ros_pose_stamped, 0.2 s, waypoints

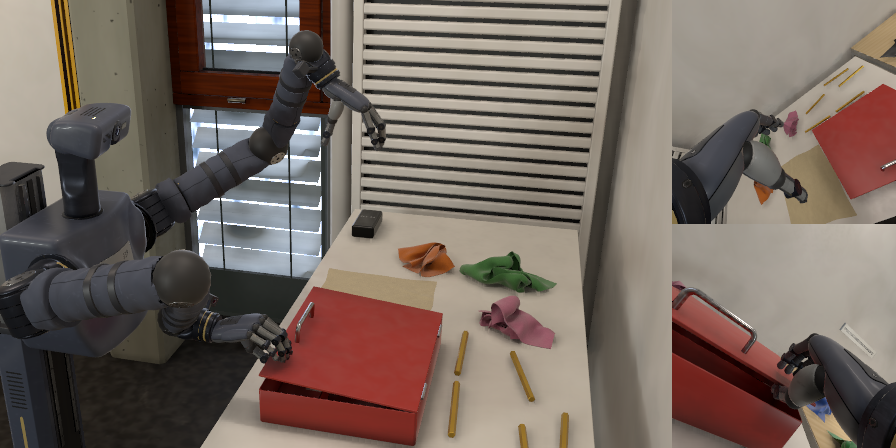R 473 -30 914, 71 0 -71, 71 0 71, 24, tips 15 27 125, 21 66 125, 4 65 125, -12 66 122, -28 68 109. L 542 281 1271, 0 0 -100, -100 0 0, 96, tips 15 12 123, 21 -106 124, 4 -106 125, -13 -107 122, -28 -104 102. Base. Camera 913 -1312 1747, -23 90 -38, 97 25 0
right_pose: {position: {x: 0.4729, y: -0.0304, z: 0.9138}, orientation: {x: 0.653, y: 0.654, z: 0.270, w: 0.270}}
right_gripper: {position: 0.0237}
right_thumb: {thumb_x: 0.0150, thumb_y: 0.0267, thumb_z: 0.1246}
right_index: {index_x: 0.0210, index_y: 0.0656, index_z: 0.1253}
right_middle: {middle_x: 0.0041, middle_y: 0.0652, middle_z: 0.1251}
right_ring: {ring_x: -0.0125, ring_y: 0.0657, ring_z: 0.1218}
right_little: {little_x: -0.0278, little_y: 0.0676, little_z: 0.1093}
left_pose: {position: {x: 0.5420, y: 0.2813, z: 1.2709}, orientation: {x: 0.708, y: -0.707, z: 0.000, w: 0.000}}
left_gripper: {position: 0.0960}
left_thumb: {thumb_x: 0.0150, thumb_y: 0.0120, thumb_z: 0.1231}
left_index: {index_x: 0.0211, index_y: -0.1057, index_z: 0.1242}
left_middle: {middle_x: 0.0040, middle_y: -0.1062, middle_z: 0.1253}
left_ring: {ring_x: -0.0126, ring_y: -0.1069, ring_z: 0.1215}
left_little: {little_x: -0.0282, little_y: -0.1044, little_z: 0.1022}
base: {forward: 0.0000, left: 0.0000, turn_left: 0.000}

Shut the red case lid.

right_pose: {position: {x: 0.4703, y: -0.0308, z: 0.9068}, orientation: {x: 0.654, y: 0.654, z: 0.269, w: 0.269}}
right_gripper: {position: 0.0087}
right_thumb: {thumb_x: 0.0154, thumb_y: 0.0317, thumb_z: 0.1235}
right_index: {index_x: 0.0210, index_y: 0.0658, index_z: 0.1254}
right_middle: {middle_x: 0.0041, middle_y: 0.0654, middle_z: 0.1252}
right_ring: {ring_x: -0.0125, ring_y: 0.0652, ring_z: 0.1213}
right_little: {little_x: -0.0279, little_y: 0.0674, little_z: 0.1093}
left_pose: {position: {x: 0.5422, y: 0.2812, z: 1.2709}, orientation: {x: 0.708, y: -0.707, z: 0.000, w: 0.000}}
